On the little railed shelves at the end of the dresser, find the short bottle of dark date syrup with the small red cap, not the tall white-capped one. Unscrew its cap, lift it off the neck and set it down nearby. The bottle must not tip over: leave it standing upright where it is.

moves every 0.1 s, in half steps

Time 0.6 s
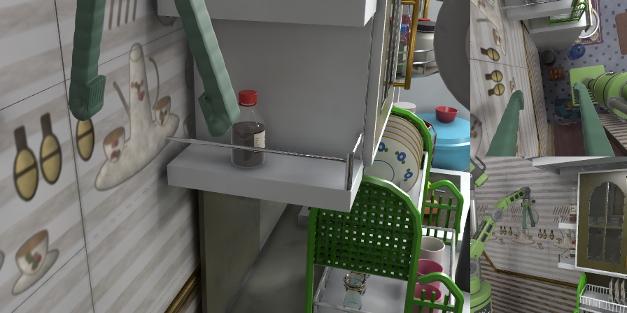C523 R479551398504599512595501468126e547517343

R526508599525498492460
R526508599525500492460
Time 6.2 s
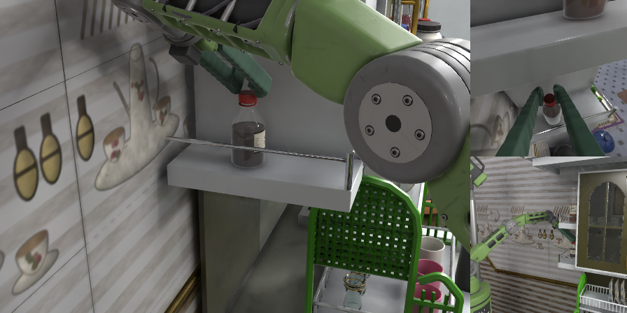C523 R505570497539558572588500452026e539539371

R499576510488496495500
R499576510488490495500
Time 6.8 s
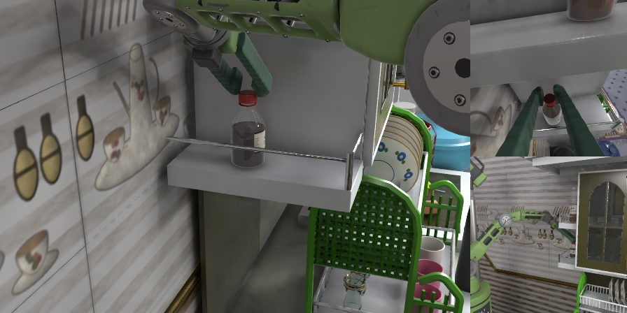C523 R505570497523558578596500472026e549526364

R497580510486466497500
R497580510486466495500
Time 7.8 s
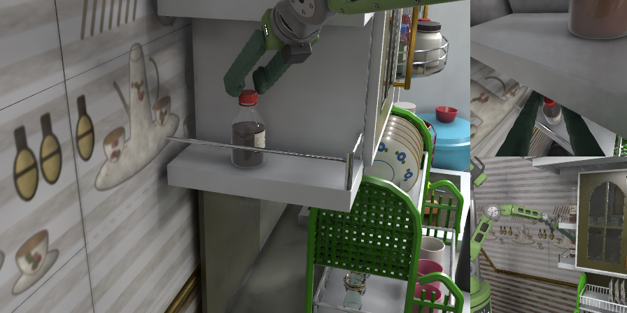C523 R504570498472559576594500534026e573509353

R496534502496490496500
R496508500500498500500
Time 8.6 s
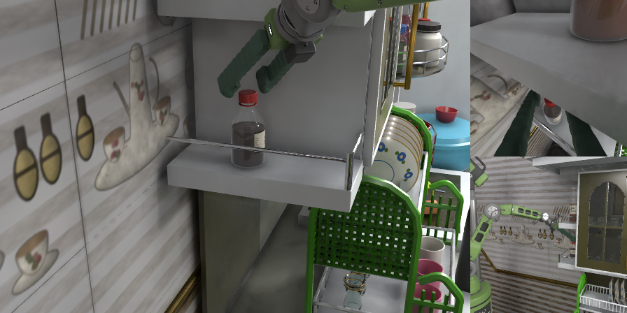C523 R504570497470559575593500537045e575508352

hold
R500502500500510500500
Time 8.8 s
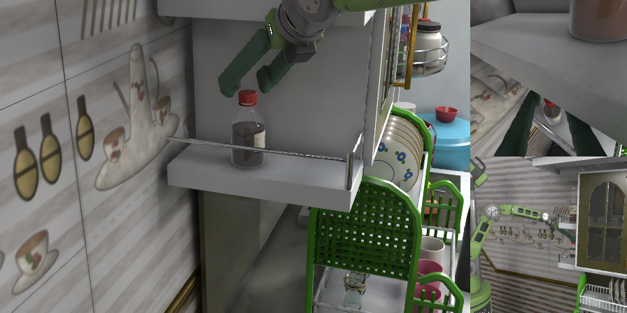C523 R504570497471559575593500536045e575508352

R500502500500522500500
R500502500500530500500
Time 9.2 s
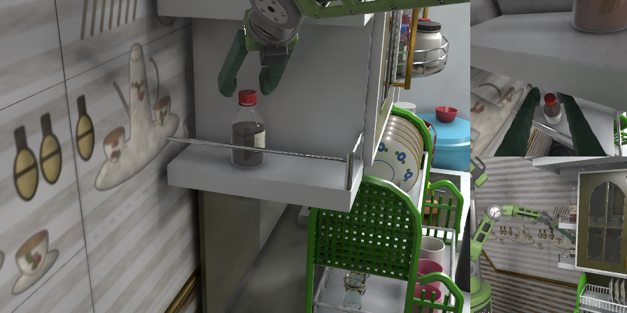C523 R504570497489559580599500513045e570510353

R504502502502538498500
R502502500502538500500
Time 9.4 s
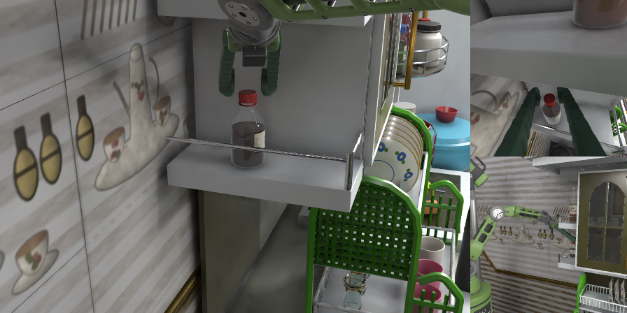C523 R505570498501559581600500499045e565513355

R504502498502538500500
R504502500500538500500
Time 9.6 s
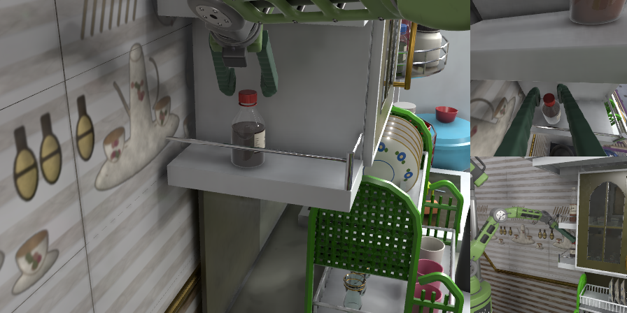C523 R505570497513559580599500484045e559516357

R502502500500538500500
R502502500500538500500
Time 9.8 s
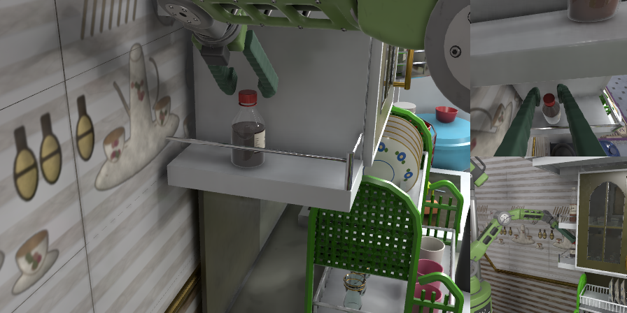C523 R505570497524560577595500470045e553522361

R502502500502536498476
R504502500502528498500
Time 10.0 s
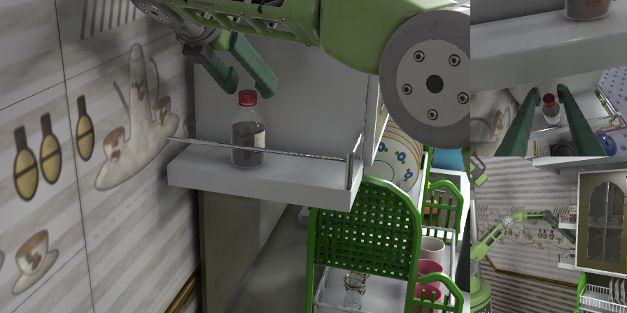C523 R506571497534559573591500458045e546530366

R502502500502520498500
R502500498500512500500
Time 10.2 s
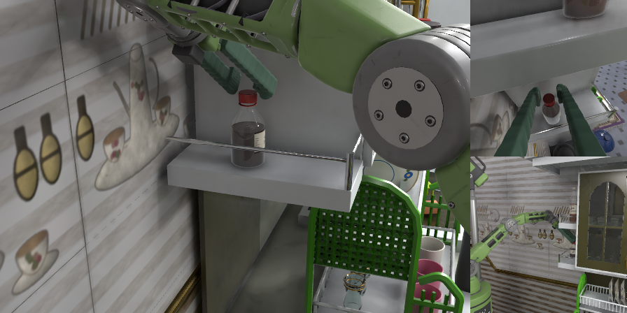C523 R506571497538559571588500452040e541536370

R500500500500504500500
hold
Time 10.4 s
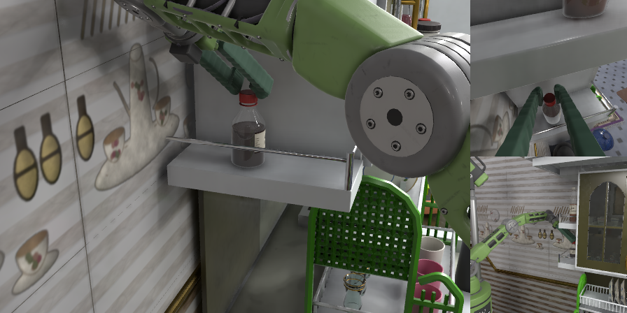C523 R506570497539559571588500452030e540538371

R502502500502500498490
hold
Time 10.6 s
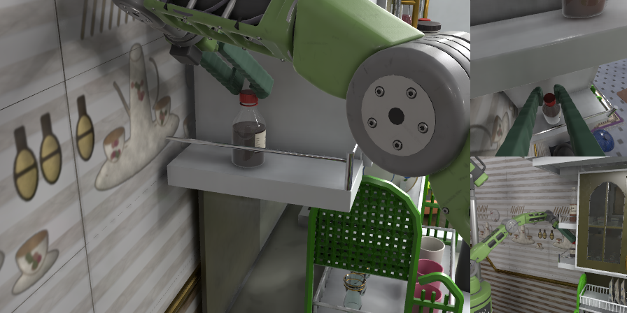C523 R506570497539558571587500452029e540537370

hold
hold
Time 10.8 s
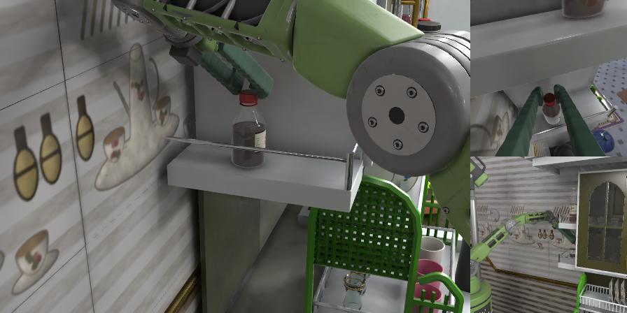C523 R506570497539558571588500452029e540537370

hold
hold
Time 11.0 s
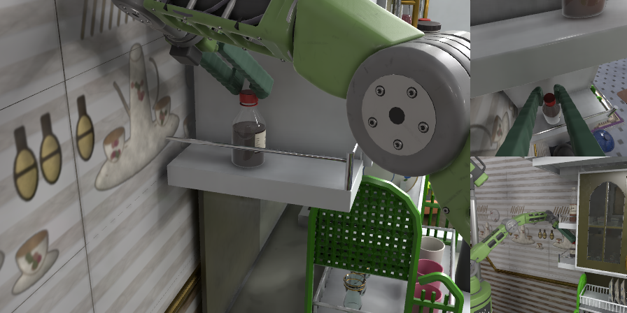C523 R506570497539558571588500452029e540537370

R500526504496500498500
R499548506492498497500
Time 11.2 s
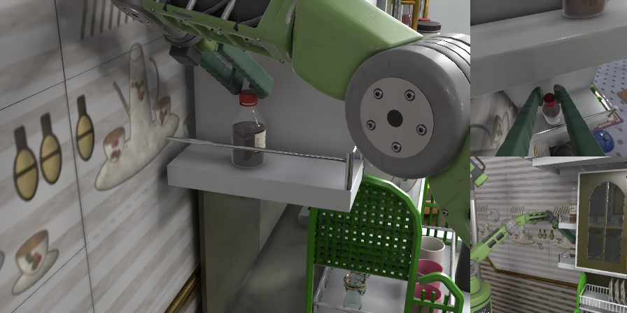C523 R506571497539558571588500452029e540538371

R499552506492492497500
R499550506492486497500
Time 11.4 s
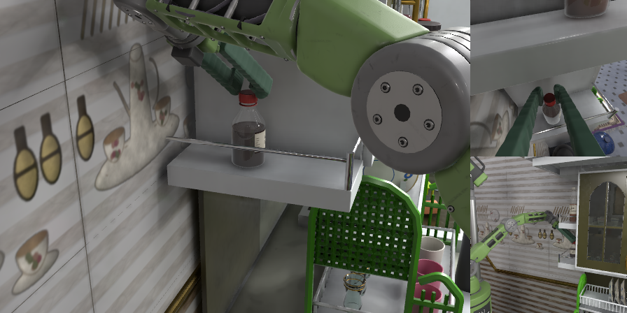C523 R505571497537558573590499455028e541536370

R499548506492476499500
R499546506492466499500
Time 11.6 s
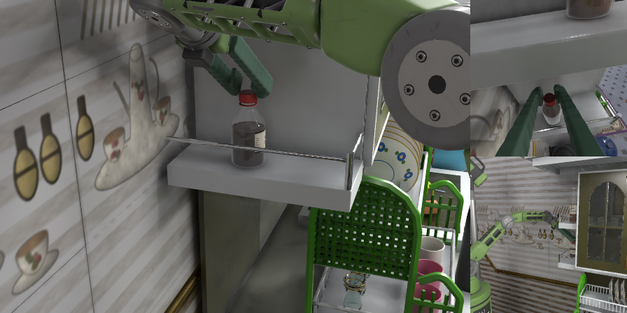C523 R505571497528558577594500465028e546530366

R499544506492462499500
R497542506492464499500
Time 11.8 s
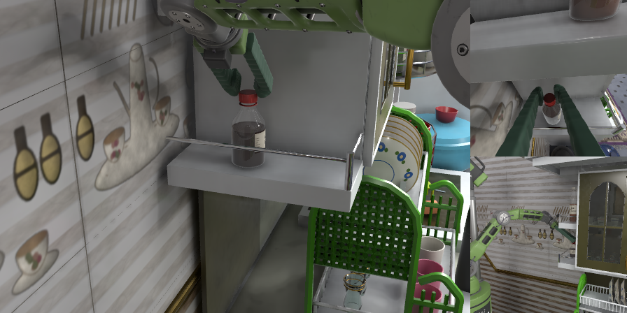C523 R505571497517558580598500480029e553522361

R498542504492462499500
R498540504492462497500
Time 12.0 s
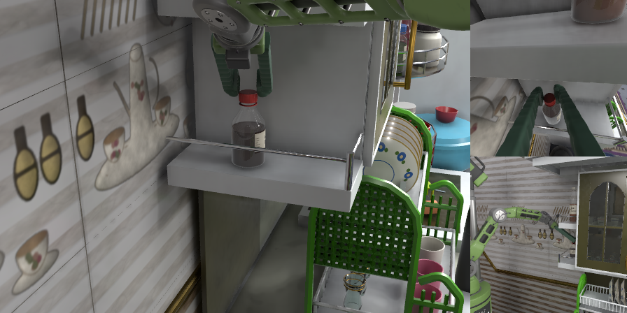C523 R505570497504558581600500495029e560516357

R498542504492464497500
R496542504492464499500
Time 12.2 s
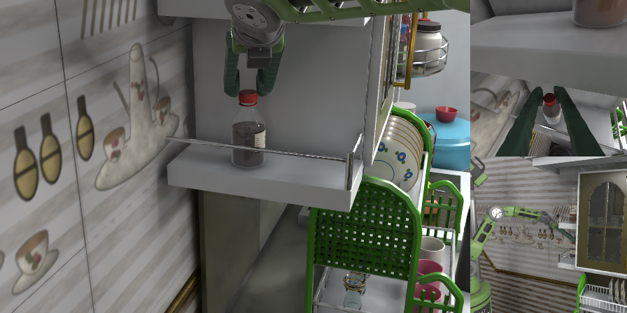C523 R505570497493559581600500509029e565512354

R496544504492464497500
R496544502494466497500
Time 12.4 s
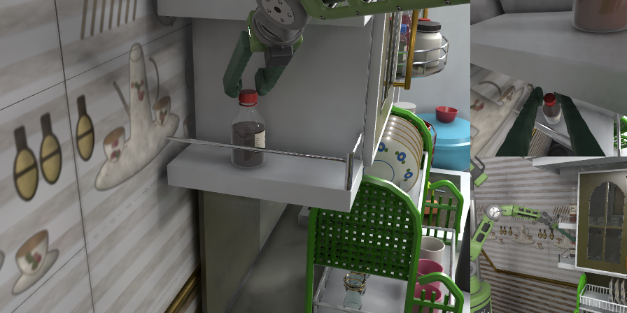C523 R504570497481559579597500523029e570510353

R496544502494470497500
R496542502494476497516
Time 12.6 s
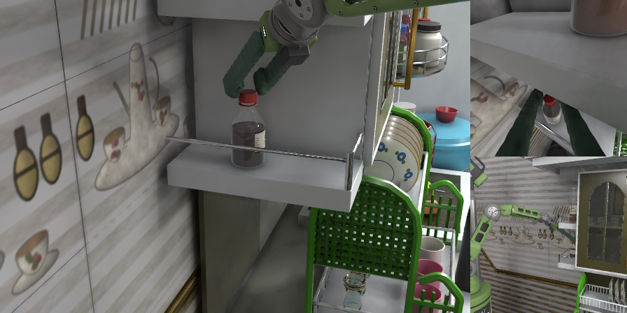C523 R504570497473559576594500534029e573509352

R496522502496488500500
R498504500500496500500
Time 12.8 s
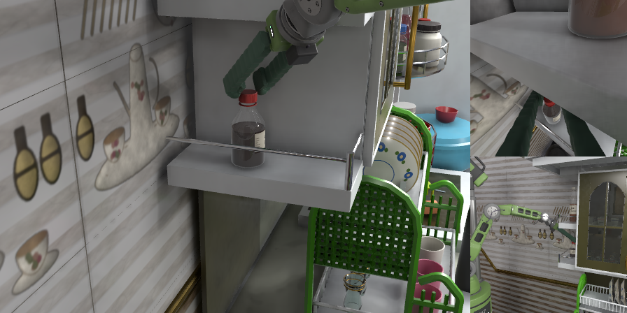C523 R504570497470559575593500537029e575509352

R498500500
R498500500500502500500
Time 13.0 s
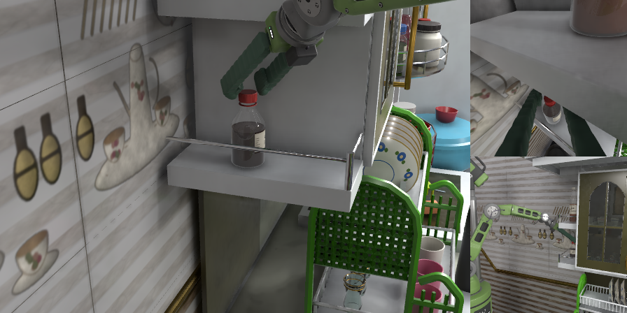C523 R504571497470559575593500537040e575508352

R500498500500512500500
R500500500500522502500
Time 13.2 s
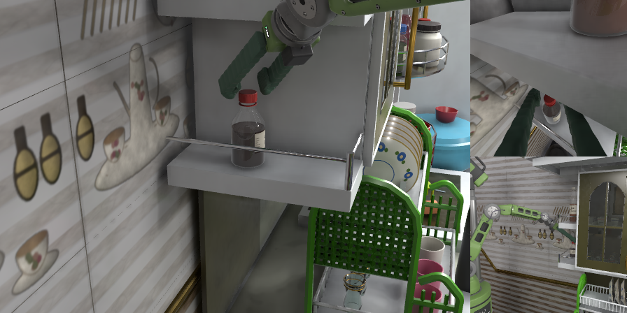C523 R504570497474559577595500532045e574509352

R500502500500530500500
R504504500500536500500
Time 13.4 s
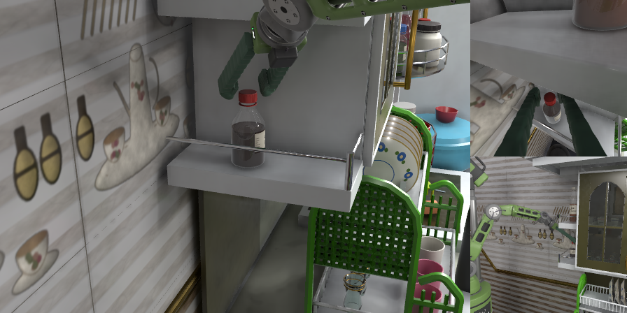C523 R504571497484559579598500520045e572509352

R504500502500538500500
R502502502500538500500
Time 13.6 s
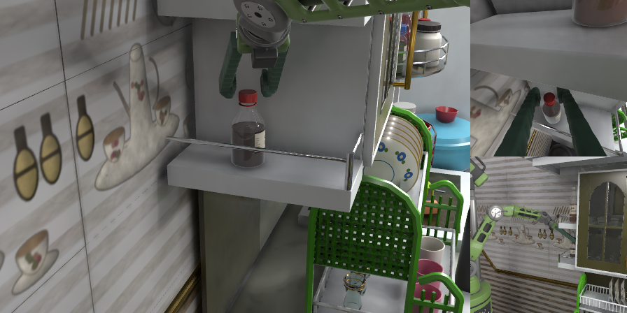C523 R505571497495559580600500506045e567511353

R502502500502538500500
R502504500502538500500
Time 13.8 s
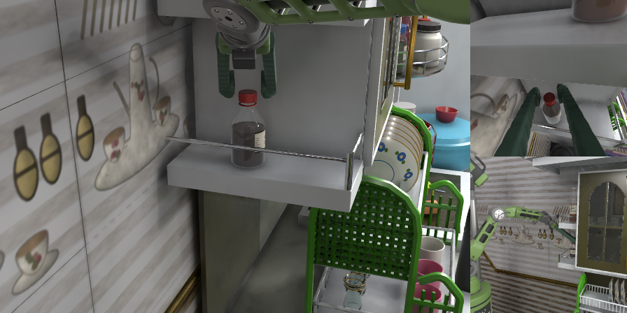C523 R505571497507559581600500491045e562514356

R504504498500538500500
R502504500500538500500
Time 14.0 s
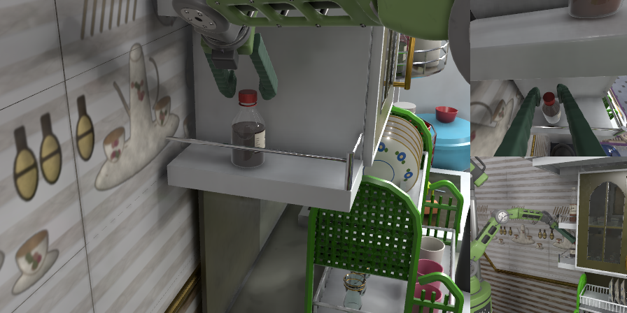C523 R505571497518559578597501477045e556519359

R502502500500536498500
R502502500502536498476
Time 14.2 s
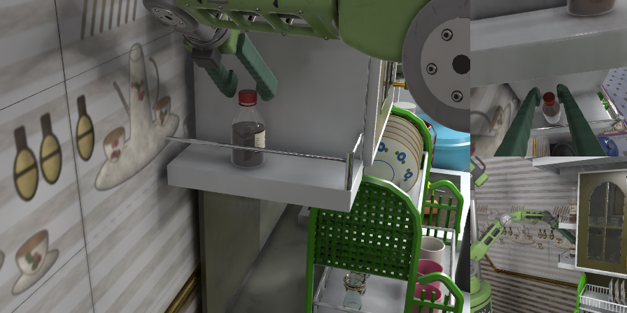C523 R505571497529559575593500464045e549525364

R502500500502530498500
R502502500502520498500
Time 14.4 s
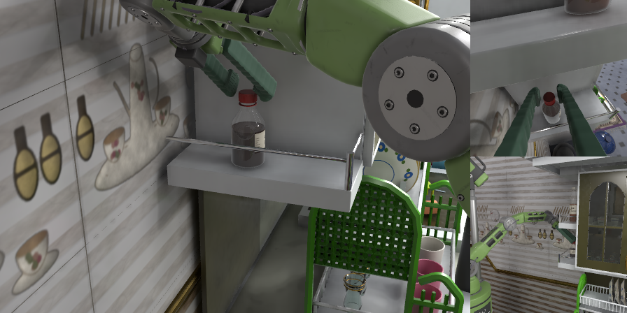C523 R505572497535559572590500456045e543533368

R502502498500510500500
R502500498500504500500
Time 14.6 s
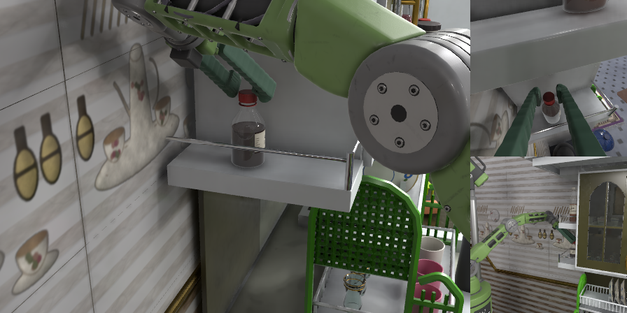C523 R506572497539559571588500452038e541537370

hold
R498502502500500500485
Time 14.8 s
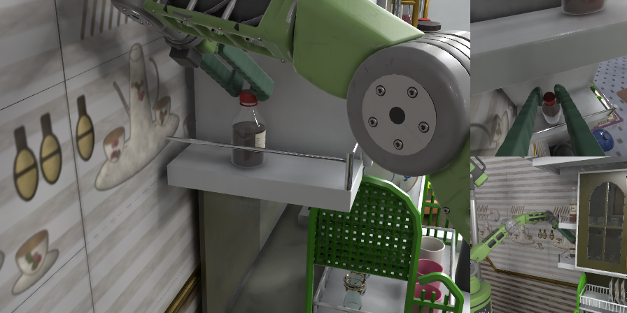C523 R506571497539559571587500452031e540537370

hold
hold
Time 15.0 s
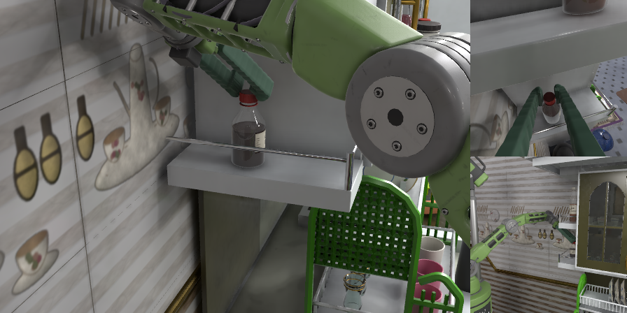C523 R506571497539559571587500451030e540538370

hold
hold
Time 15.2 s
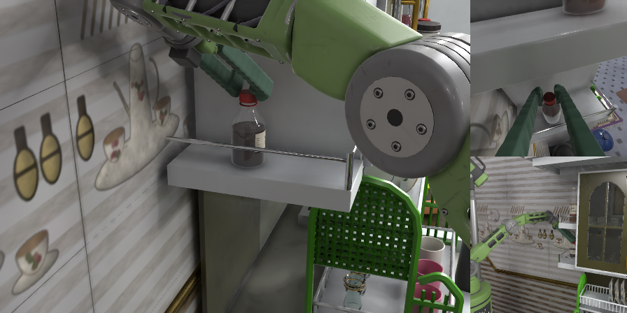C523 R506571497539559571587500452030e540538370

hold
R500518502498500500500
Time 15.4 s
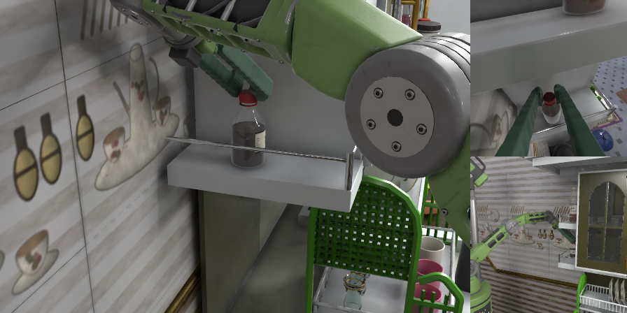C523 R506571497539559571587500452030e540538370

R500532504496498498500
R499536506496492498500
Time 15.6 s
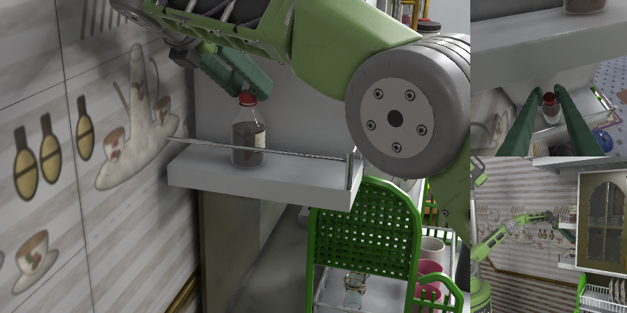C523 R505571497539558571588499453030e540538371

R499536506496484500500
R500536504494474499500
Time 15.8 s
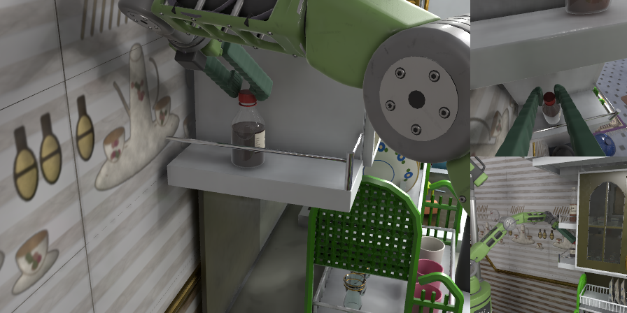C523 R505571497533558575591499460030e543533368

R500536504494466501500
R500538504492464501500
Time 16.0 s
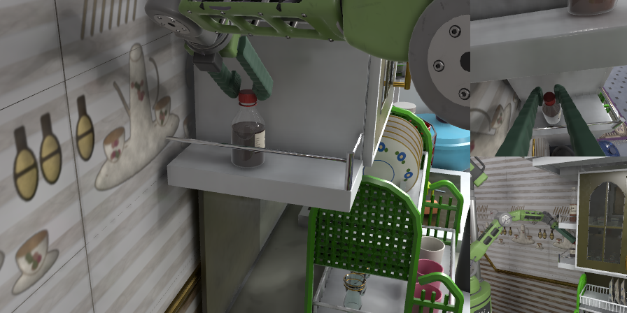C523 R505571497522558579596500473030e550525363

R500538504492464499500
R498538504492462499500
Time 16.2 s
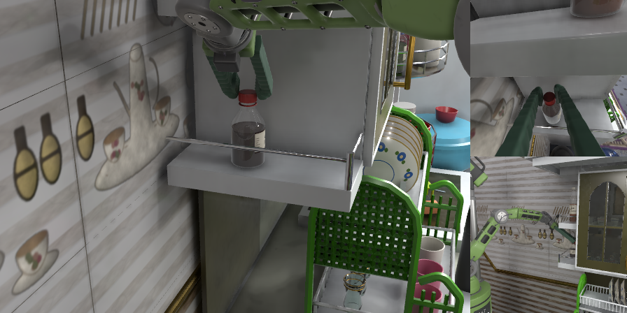C523 R505571497511558581599500487030e556518359

R498538504492462499500
R498540504492464497500
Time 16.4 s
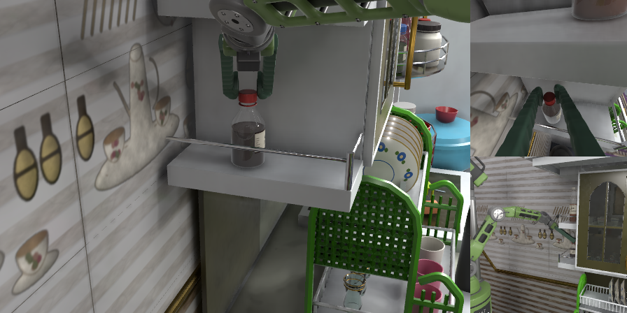C523 R505571497498559581600500502030e563514356

R496542504494464497500
R496542502494464497500
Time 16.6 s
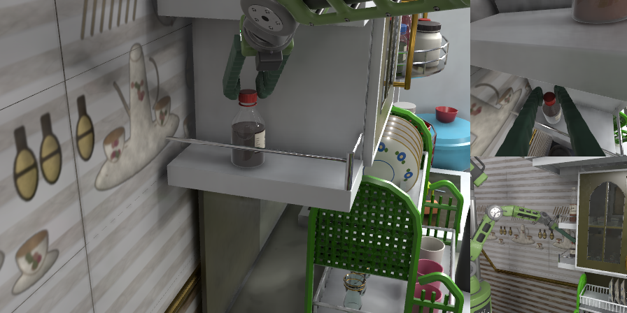C523 R504571497487559580599500516030e568511353

R496542502492464497500
R496544502492470497500
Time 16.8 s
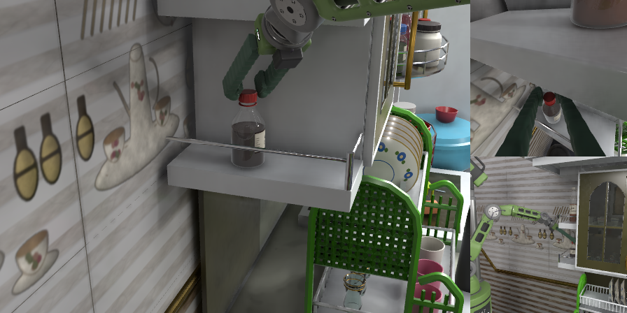C523 R504571497476559577596501529030e572509352

R496540502494476497515
R496522500498486498500
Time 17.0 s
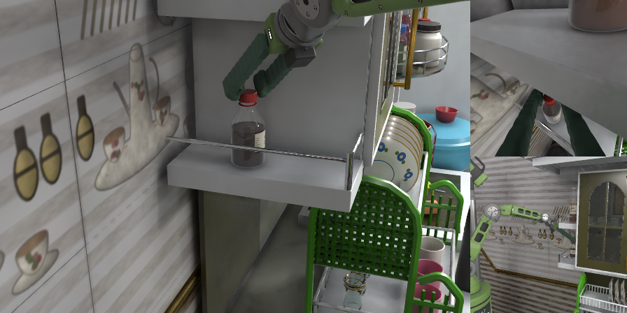C523 R504571497470559575593500537030e574509352

R496504500500496500500
R496500500
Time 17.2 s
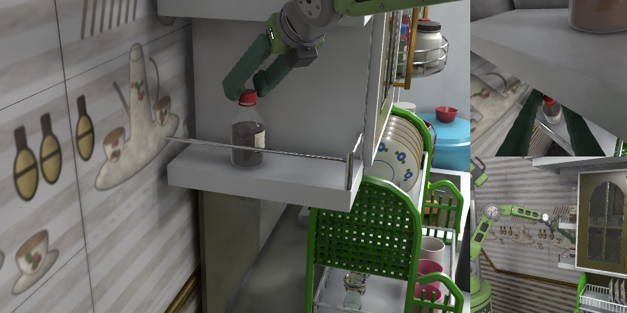C523 R504571497470559575593500537031e575508352

R498500500500502500500
R502498500500512500500
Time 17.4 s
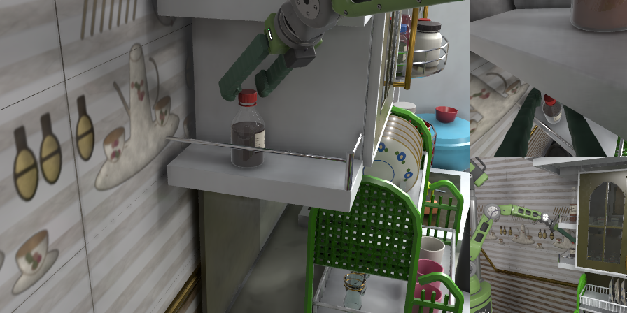C523 R504572497471559575593500536044e575509352

R502500500500522500500
R500500500500530500500
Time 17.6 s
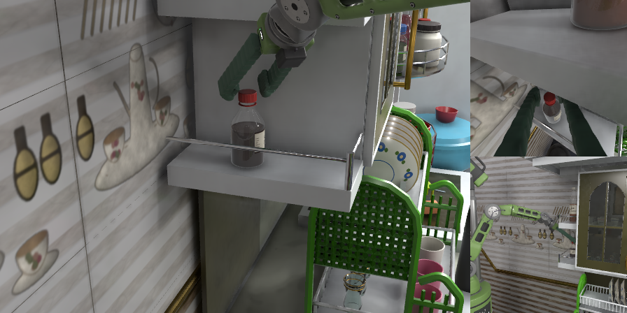C523 R504572497478559577596501527045e573509352

R502502500500536498500
R504498502502538498500
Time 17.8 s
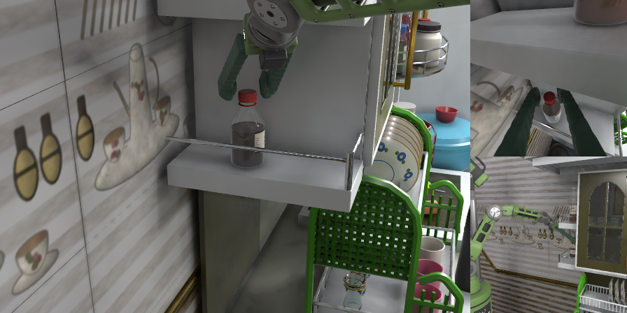C523 R504572497490559580599500513045e569510353

R502500502502538500500
R502500500502538500500
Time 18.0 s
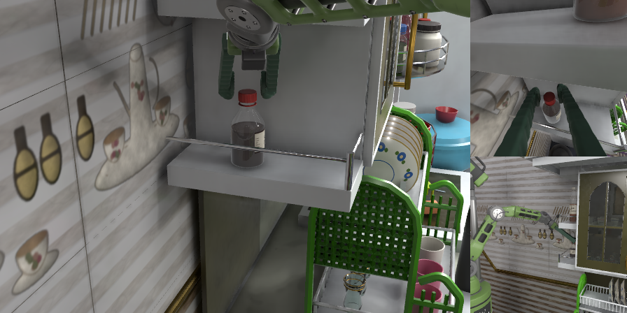C523 R504571497501559581600500499045e564513355

R504500500502538500500
R504500500500538500500
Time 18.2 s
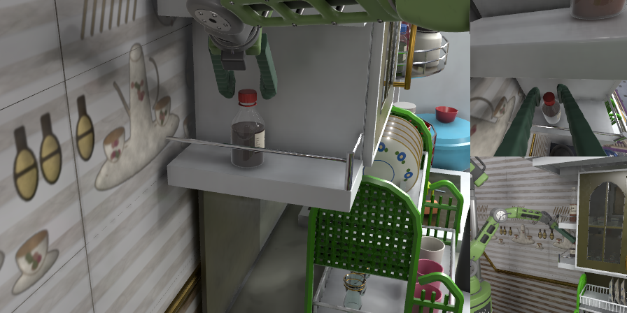C523 R505571497513559580599500484045e559516357

R502502500500536500500
R502502500500536500500
